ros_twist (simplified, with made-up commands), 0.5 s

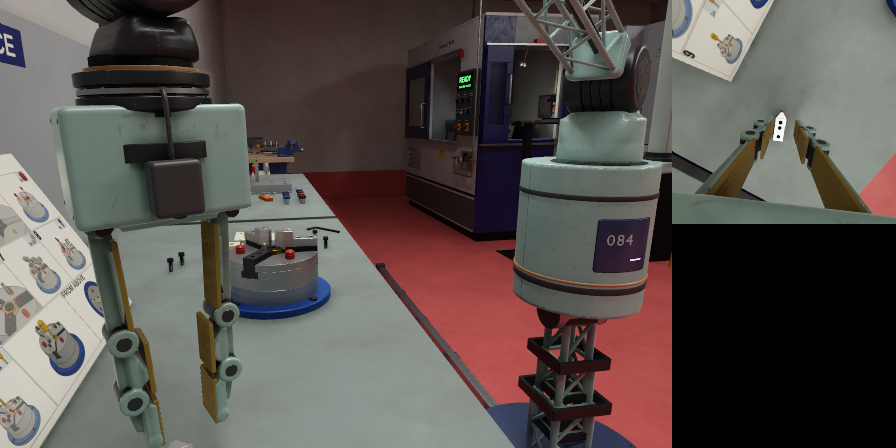R 619 -834 80, -2 1 -100, -43 90 2, 41. Camera 977 -755 307, -96 15 -22, 15 99 -1

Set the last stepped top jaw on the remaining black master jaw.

twist: {linear: {x: 0.015, y: -0.002, z: -0.018}, angular: {x: 0.00, y: 0.00, z: -0.02}}
gripper: {position: 0.041}
